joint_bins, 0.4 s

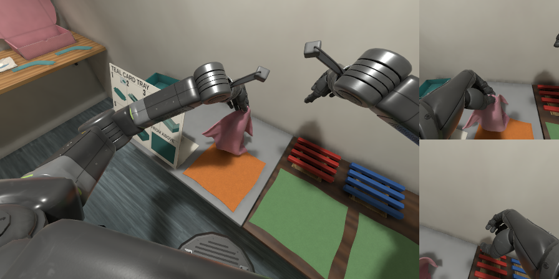R joints 75 44 -63 117 35 -94 91, 534 -173 1133, 35 17 -92, 86 -44 24, 34, tips 15 22 124, 21 71 125, 4 71 125, -13 70 121, -28 71 109. L joints 61 26 -58 111 33 -83 82, 512 10 1063, 14 -41 -90, -99 -13 -9, 0, tips 15 -41 125, 22 -52 126, 2 -47 124, -13 -47 122, -28 -49 109. Torso joints 358. Base. Head 14 52. Camera 68 17 1443, 59 15 -79, 24 -97 0

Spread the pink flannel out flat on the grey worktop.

123 141 134 136 135 138 125 90 128 127 128 128 129 128 128 128 128 128 129 127 128 129 128 128 128 128 128 128 128 128 0 128 128 128 128 128 128 128 128 128 128 128 128 128 128 128 128 128 128 128 128 128
